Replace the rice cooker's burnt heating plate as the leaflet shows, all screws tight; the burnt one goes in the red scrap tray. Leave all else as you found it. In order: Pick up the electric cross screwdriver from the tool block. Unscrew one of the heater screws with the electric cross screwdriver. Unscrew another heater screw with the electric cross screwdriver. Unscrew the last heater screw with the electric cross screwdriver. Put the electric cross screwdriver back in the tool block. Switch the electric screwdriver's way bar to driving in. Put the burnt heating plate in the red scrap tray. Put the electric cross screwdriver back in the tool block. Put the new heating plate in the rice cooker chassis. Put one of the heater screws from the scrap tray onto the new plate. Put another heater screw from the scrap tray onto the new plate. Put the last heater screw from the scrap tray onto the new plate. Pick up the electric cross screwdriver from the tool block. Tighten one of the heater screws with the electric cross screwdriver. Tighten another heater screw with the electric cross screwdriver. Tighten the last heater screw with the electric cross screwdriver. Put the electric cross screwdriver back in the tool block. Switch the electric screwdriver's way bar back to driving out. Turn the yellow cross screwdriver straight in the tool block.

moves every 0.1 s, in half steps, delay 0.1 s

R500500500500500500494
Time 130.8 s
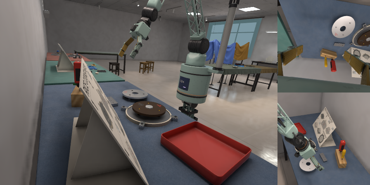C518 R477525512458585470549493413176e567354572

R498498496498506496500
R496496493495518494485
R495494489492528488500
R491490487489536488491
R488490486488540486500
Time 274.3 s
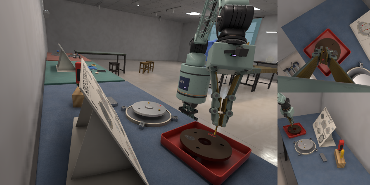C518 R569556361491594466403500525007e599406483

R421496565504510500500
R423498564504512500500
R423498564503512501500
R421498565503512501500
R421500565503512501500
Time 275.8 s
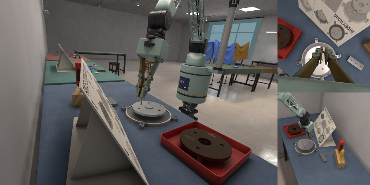C518 R505556414483594470415502553007e565393509

R501506502
hold
hold
hold
hold
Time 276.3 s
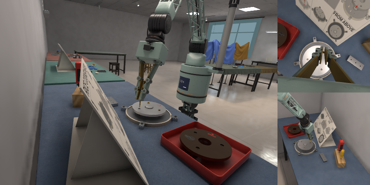C518 R505559415481594471416500554007e565394508

hold
R500502500
R498508501
R498512501
R500512500
R500510500
R500510500
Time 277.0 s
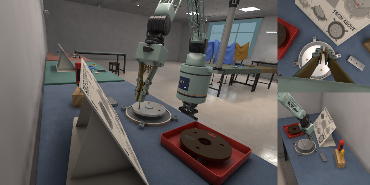C518 R505561415481594471416500554007e565395507

R500512500
R500512500
R500510500
R500510500
R500510500
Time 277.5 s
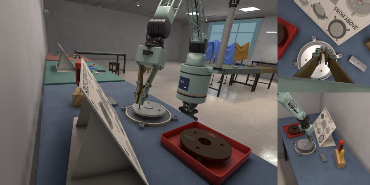C518 R505564415481594471416500554007e564397506

R500512500
R500512500
R500512500
R500512500
R500510500
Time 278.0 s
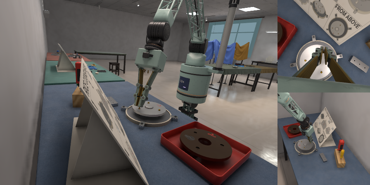C518 R505567415481594471416500554007e563399505

R500508500
R500504500
hold
hold
R500500500500500500513
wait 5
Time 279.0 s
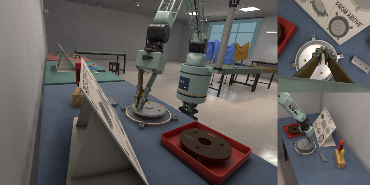C518 R505569415481594471416500554007e563400504

hold
hold
hold
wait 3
R498474501
R493448504500502500507
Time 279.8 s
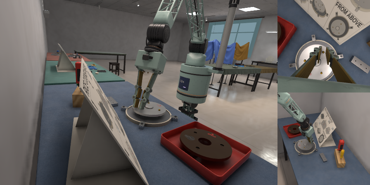C518 R505569415481594471416500554021e563400504

R472432519502504499500
R448436531501508497515
R433440541503510496500
R428442544504510498512
R427446542502512499500
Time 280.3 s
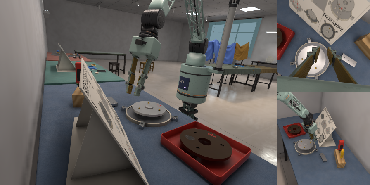C518 R495552421481594473419500559036e561391513

R426446544502512499508
R426444544504512498500
R426444544504512498508
R425448543504514500500
R424450541504518498505
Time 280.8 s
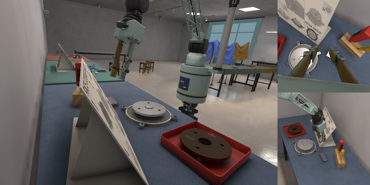C518 R474537433480595476426501567059e554386524

R422454533504526495500
R424460527504530495500
R433470518504532495500
R440476515506534495500
R446480512506534495500
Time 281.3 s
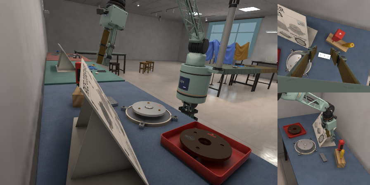C518 R454524442481597484444503583064e546389529

R450486508504534495500
R453488504505534497500
R459492503505530497500
R469494500504524498500
R479498502503516501500
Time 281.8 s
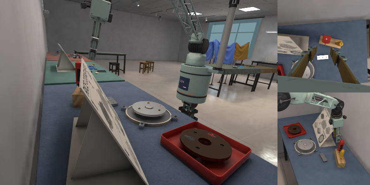C518 R442520444484598494471501596064e537400525

R491498500501508502500
hold
hold
hold
hold
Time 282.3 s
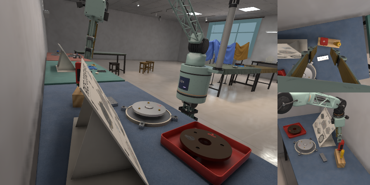C518 R438519445484599497481500598064e535403524

hold
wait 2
R489526497503500496497
R479554495503498492496
R471576492503498489500
R472576494505498488496
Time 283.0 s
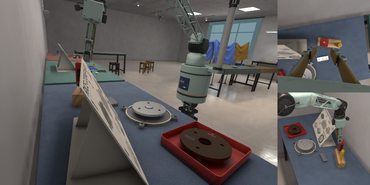C518 R437522444485599498480500598064e532409522

R470578490503498487500
R471582492503498487500
R475564495503498492500
R481550494502498495500
R490526498
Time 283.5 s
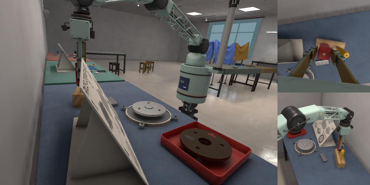C518 R428544442498600502478498598057e518438516

hold
hold
R502500499500500500472
hold
R500500500
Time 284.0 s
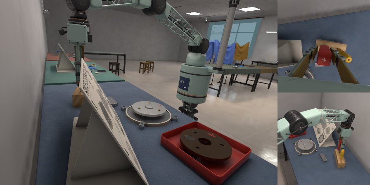C518 R427548442499600502478498597057e517443515

hold
hold
hold
hold
hold
R499474498
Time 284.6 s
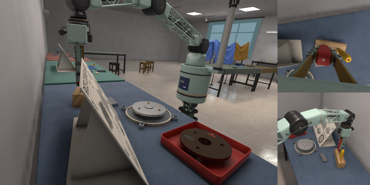C518 R427548442499600502478498597041e516443515

R501444497
R501410497
R503402496
R519410497
R543424496499502498500
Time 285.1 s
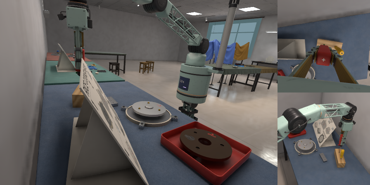C518 R428529441499600502478498597041e518439516

R567452495
R583486496
R595502497500500500500
R601502496
R604498496
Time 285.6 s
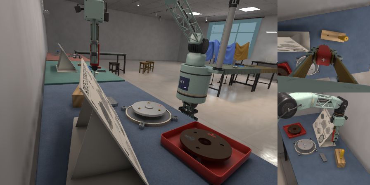C518 R449523440498600501479498598041e532414518

R603500495500502496500
R603502495
R605502494
R605502494
R603502495500498496500
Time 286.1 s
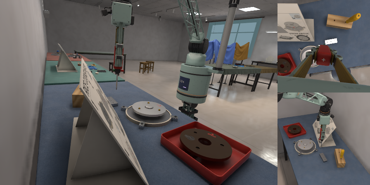C518 R478524438498600500480500598041e549394520

R602502493
R603504495
R603504495
R600504494501498497500
R583514496502496495500
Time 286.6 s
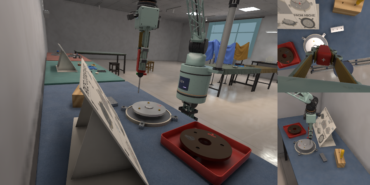C518 R504526437498600499479500598041e565382520

R556528496
R528538497
R511538499
R500524500
R498508501
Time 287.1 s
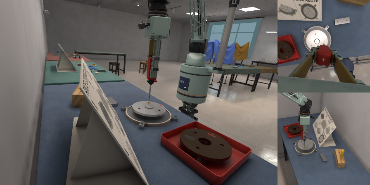C518 R517535436501600501477500597041e570382517

R500498500498500501500
hold
hold
R500504500
R500512500
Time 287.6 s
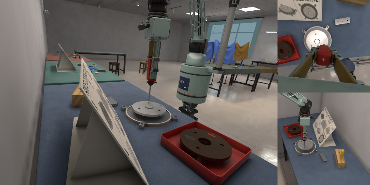C518 R517535436500600500477500597041e570382517

R500518500
R501516502
R503510501
hold
R500512500
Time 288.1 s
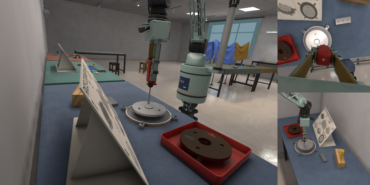C518 R518538436500600499477500597041e570383516

hold
hold
hold
R500510500
hold
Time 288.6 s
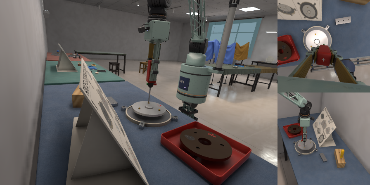C518 R517538436500600500477500597041e570383516

hold
R502510499
hold
R500510500
hold
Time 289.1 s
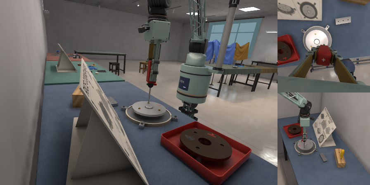C518 R518538436500600500477500597041e570384516

R501510502
hold
R502512499
hold
R500510500
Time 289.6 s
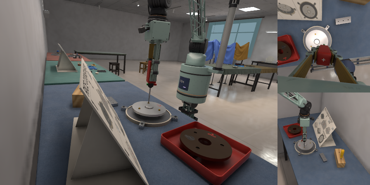C518 R518538436500600500477500597041e570383516

hold
R501510502
hold
R500512500
hold
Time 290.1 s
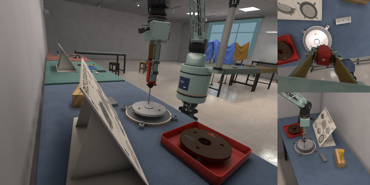C518 R517538436500600500477500597041e570384516

hold
hold
hold
hold
hold
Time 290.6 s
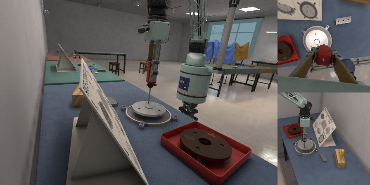C518 R517539436500600500477500597041e569384516

hold
hold
hold
R500510500
hold
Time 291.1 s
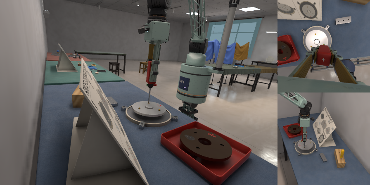C518 R517539436500600500477500597041e569384516

R500512500
hold
hold
hold
hold
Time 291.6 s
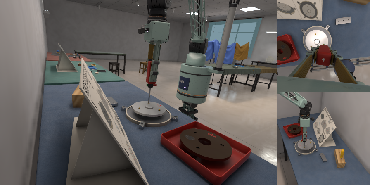C518 R517539436500600500476500597041e569384515

R502510499
hold
hold
hold
hold
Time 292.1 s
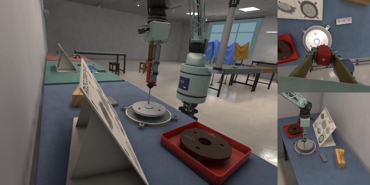C518 R517539436500600500475500597041e569384515

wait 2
R501498502500498500500
R502486499499494498500
R506468490
R514456475
R526472451500502500500
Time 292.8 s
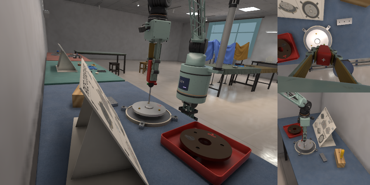C518 R518537436500600500473501596041e570383516

R537494432501504502500
R541502425501504502500
R538502433500504500500
R526506455497504499500
R512516476
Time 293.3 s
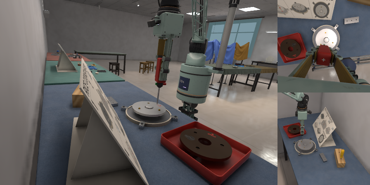C518 R527533419500600502476498597041e576388507

R504510494
R500502500
hold
hold
R500506500
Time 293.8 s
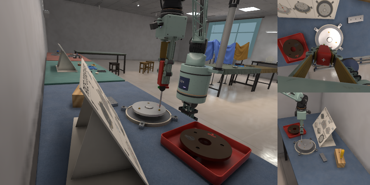C518 R529535415500600500477501597041e576390505

R502514499
R502518499
R501516502
hold
hold
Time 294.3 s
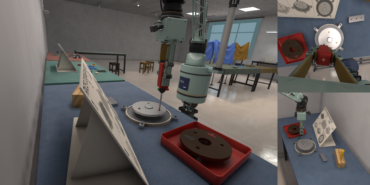C518 R529537415500600500477500597041e576391504

R500512500
hold
hold
hold
R500512500
